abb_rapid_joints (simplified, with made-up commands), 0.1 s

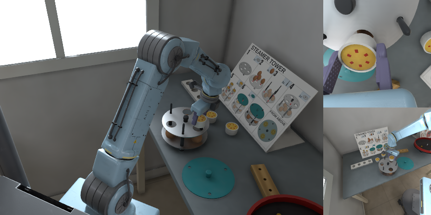R joints 12 29 -7 102 -1 60 63, 545 -122 132, 4 14 -99, 96 -29 0, 53. Torso joints 514. Base. Camera -368 -338 862, 73 31 -60, 41 -91 2
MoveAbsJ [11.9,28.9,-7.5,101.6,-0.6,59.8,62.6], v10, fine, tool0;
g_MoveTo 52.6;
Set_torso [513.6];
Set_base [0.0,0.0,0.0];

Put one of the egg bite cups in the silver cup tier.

MoveAbsJ [12.0,29.7,-7.3,102.5,0.5,57.8,62.7], v80, fine, tool0;
g_MoveTo 49.9;
Set_base [-0.1,-0.1,0.0];
